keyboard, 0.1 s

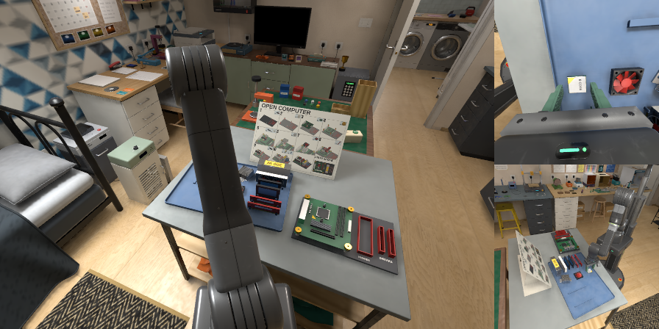R -74 703 574, 0 100 -1, 26 1 97, 52. Base. Camera 744, 0 65 76, 100 0 0

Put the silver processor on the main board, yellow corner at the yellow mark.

> d1 f9 w1 e1
